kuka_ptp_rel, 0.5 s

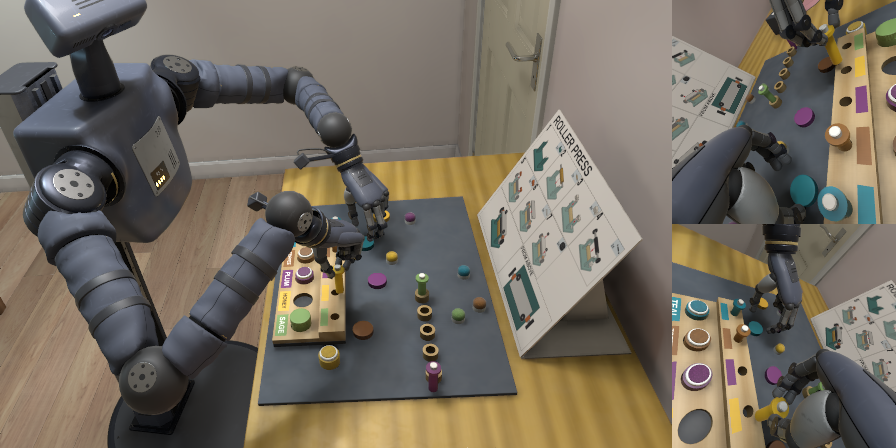R joints 51 42 -45 117 70 -79 0, 479 -106 121, 0 -1 -100, 51 86 0, 17, tips 15 31 124, 24 62 125, 6 64 125, -10 43 56, -22 42 51. L joints 62 46 -72 115 58 -61 24, 500 92 59, 0 -1 -100, -72 70 0, 47, tips 15 -16 124, 23 -78 125, 6 -78 125, -10 -40 66, -21 -39 60. Torso joints 656. Base. Camera 679 -893 848, -19 77 -61, 98 17 -9

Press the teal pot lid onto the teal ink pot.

R: PTP_REL {A1 -1.34, A2 0.04, A3 -0.78, A4 1.31, A5 -1.16, A6 0.90, A7 -0.06}
R: GRIP(2.1)
L: PTP_REL {A1 -1.42, A2 0.16, A3 -0.54, A4 -0.67, A5 -1.25, A6 1.54, A7 -0.41}
L: GRIP(47.1)
